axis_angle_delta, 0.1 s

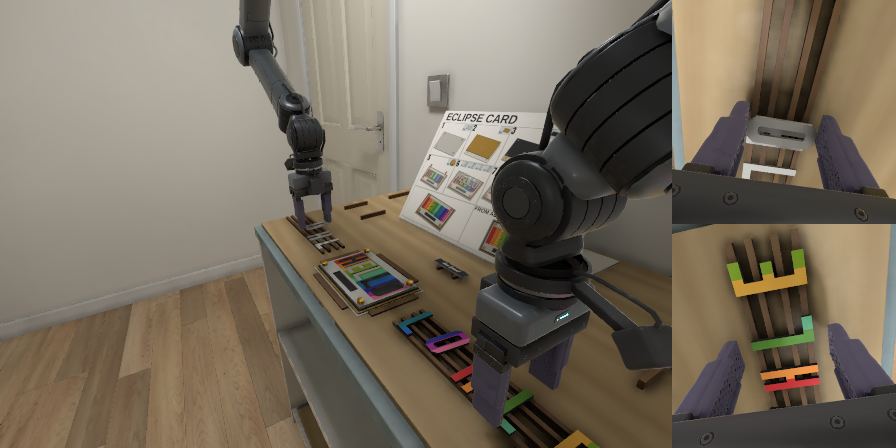R -51 -341 52, 0 0 -100, -99 17 0, 74. L 51 216 53, 0 0 -100, 99 -17 0, 59. Base. Camera -324 -443 348, 51 77 -38, 81 -58 -8

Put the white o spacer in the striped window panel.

right position: 0.0 -0.1 0.0
left position: -0.8 -5.0 -0.1; rotation: 0.89 0.10 0.45 0.1; gripper: 4.9
base: 0.0 0.0 0.0
